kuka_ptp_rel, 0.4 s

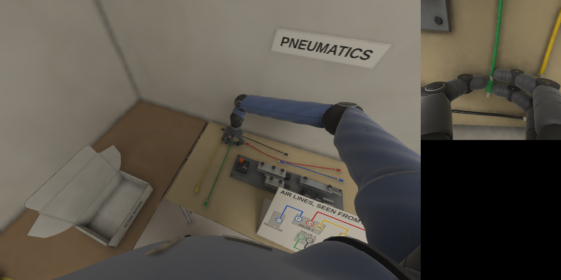R joints 66 27 -94 78 -68 -20 69, 801 -141 2, 5 -1 -100, 36 93 1, 8, tips 0 -17 159, 15 14 160, -15 14 161. Torso joints 916. Base. Camera 132 -4 923, 60 1 -80, 2 -100 0

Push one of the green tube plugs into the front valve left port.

PTP_REL {A1 0.31, A2 0.21, A3 0.22, A4 0.58, A5 -0.54, A6 0.03, A7 0.41}
GRIP(8.0)
SET_thumb({thumb_x 0.0, thumb_y -2.2, thumb_z 0.0})
SET_index({index_x 0.0, index_y -5.0, index_z -0.4})
SET_middle({middle_x 0.0, middle_y 2.5, middle_z 0.1})
